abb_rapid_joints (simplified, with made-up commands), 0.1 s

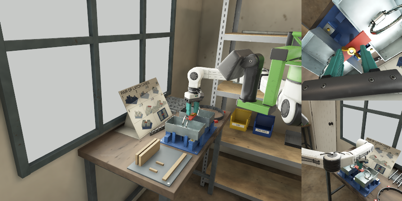R joints 54 92 -93 76 -87 88 -142, 875 -132 141, 0 0 -100, 28 96 0, 40. Torso joints 372. Base. Camera 185 841 630, 69 -64 -34, -67 -74 2
MoveAbsJ [53.9,92.3,-93.1,75.6,-87.2,87.7,-142.2], v10, fine, tool0;
g_MoveTo 39.8;
Set_torso [371.8];
Set_base [0.0,0.0,0.0];

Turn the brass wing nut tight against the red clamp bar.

MoveAbsJ [54.0,92.2,-92.9,75.6,-87.3,87.8,-163.4], v10, fine, tool0;
g_MoveTo 27.8;
